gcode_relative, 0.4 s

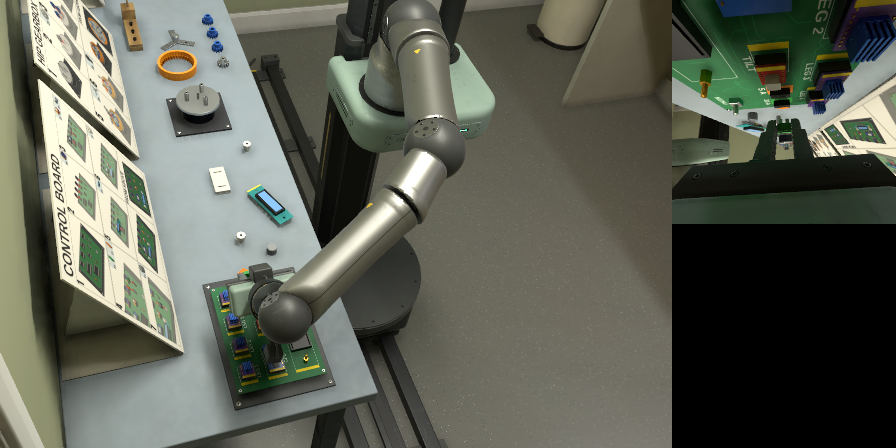R 412 -413 53, -78 -2 -62, 2 -100 1, 18. Base. Camera 1128 -618 1087, -59 29 -76, 31 94 11

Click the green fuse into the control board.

G91 G1 X11.6 Y0.9 Z-8.0 A-0.1 B0.5 C-0.4 S0.0
